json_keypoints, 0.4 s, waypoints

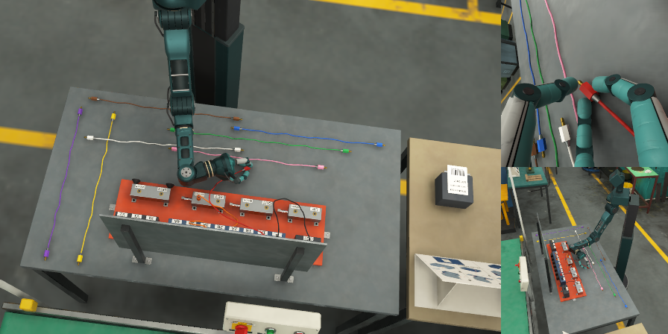R 231 416 20, -63 47 -62, 50 -37 -78, 22, tips 0 -18 152, 17 10 152, -17 10 152. Base. Camera 938 785 1927, -35 -17 -92, -57 82 6
{"arm": {"points": [306.6, 360.1, 94.8, 220.5, 423.8, 36.7, 241.4, 408.3, 3.9], "thumb": [0.0, -18.2, 152.4], "index": [17.0, 9.8, 152.2], "middle": [-17.1, 9.9, 152.1]}, "base": [0.0, 0.0, 0.000]}

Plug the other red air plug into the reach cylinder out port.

{"arm": {"points": [306.6, 360.1, 94.9, 223.0, 422.0, 33.0, 238.9, 410.2, 8.0], "thumb": [0.0, -9.8, 152.4], "index": [14.4, 8.9, 152.4], "middle": [-15.5, 8.9, 153.3]}, "base": [-0.1, 0.0, 0.000]}
